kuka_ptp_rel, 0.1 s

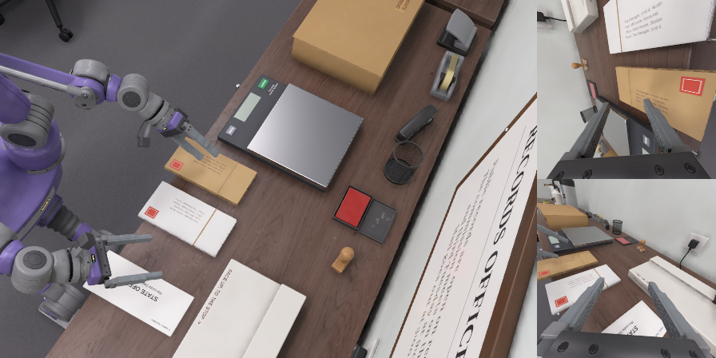R joints -1 -15 100 67 44 94, 445 -11 150, 64 66 -40, 74 -67 7, 80. L joints 24 -25 101 30 34 52, 392 307 81, 77 9 -64, -64 0 -77, 62. Torso joints 172. Camera 767 -311 1274, -15 46 -87, 88 46 10

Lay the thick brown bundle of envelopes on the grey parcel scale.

L: PTP_REL {A1 1.27, A2 -4.09, A3 -0.62, A4 0.78, A5 -0.16, A6 -1.33}
